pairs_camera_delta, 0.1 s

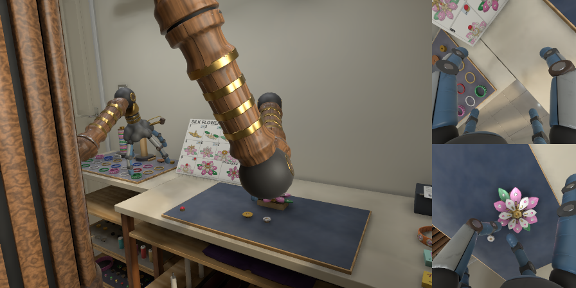R 183 148 1025, 3 97 22, 89 7 -45, 22, tips 0 -21 179, 146 0 158, 0 21 179, -145 0 158. L -297 57 1306, 22 85 48, 83 9 -55, 195, tips 0 110 179, 110 0 179, 0 -110 179, -110 0 179. Base. Camera 470, -4 -98 -21

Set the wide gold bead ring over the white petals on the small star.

R: position x=-12 y=+2 z=-3 rotation rx=+0.2 ry=+11.8 rz=+2.1 grip=+1 thumb thumb_x=+0 thumb_y=+0 thumb_z=+0 index index_x=+0 index_y=+0 index_z=+0 middle middle_x=+0 middle_y=+0 middle_z=+1 ring ring_x=+0 ring_y=+0 ring_z=+0 | L: position x=+0 y=+0 z=+0 rotation rx=-0.1 ry=+0.0 rz=-0.1 | base forward=+0 left=+0 turn_left=+0.0
